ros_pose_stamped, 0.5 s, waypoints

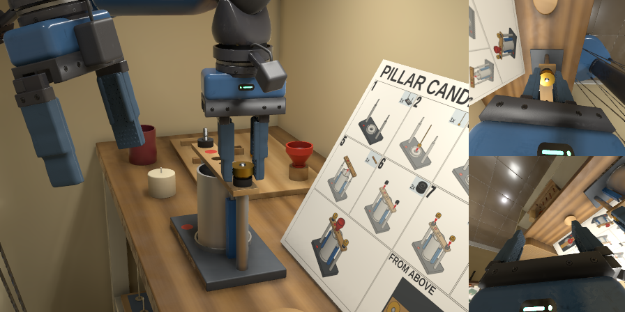R 343 -327 1082, 23 -10 -97, 49 87 3, 94. L 500 -173 1003, 0 0 -100, -100 -1 0, 28. Base. Camera 395 -861 1254, 13 94 -32, 99 -14 0
right_pose: {position: {x: 0.3426, y: -0.3267, z: 1.0821}, orientation: {x: 0.254, y: 0.959, z: -0.017, w: 0.123}}
right_gripper: {position: 0.0940}
left_pose: {position: {x: 0.4995, y: -0.1732, z: 1.0034}, orientation: {x: 0.712, y: -0.703, z: 0.000, w: 0.000}}
left_gripper: {position: 0.0281}
base: {forward: 0.0000, left: 0.0000, turn_left: 0.000}

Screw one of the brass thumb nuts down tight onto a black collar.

right_pose: {position: {x: 0.3424, y: -0.3264, z: 1.0822}, orientation: {x: 0.254, y: 0.959, z: -0.017, w: 0.123}}
left_pose: {position: {x: 0.4997, y: -0.1733, z: 1.0052}, orientation: {x: 0.192, y: -0.981, z: 0.000, w: 0.001}}
left_gripper: {position: 0.0202}
base: {forward: 0.0000, left: -0.0001, turn_left: 0.000}
